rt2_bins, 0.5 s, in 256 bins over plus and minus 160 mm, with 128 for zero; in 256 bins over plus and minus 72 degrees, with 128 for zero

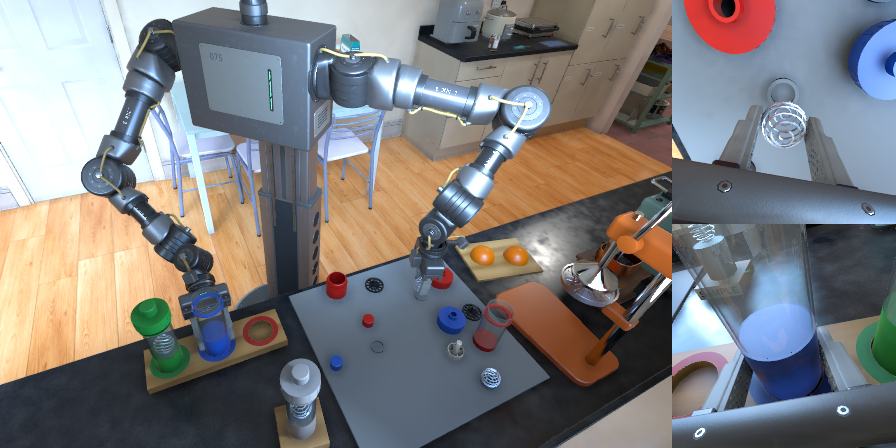R 551 125 50, 65 67 -35, 72 -70 1, 56. L 217 537 64, 0 0 -100, 93 38 0, 40. Base. Camera 945 514 835, -73 -22 -65, -34 94 5

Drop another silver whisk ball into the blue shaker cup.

0 109 143 137 142 144 129 148 175 71 181 128 128 140 171 128 128 128
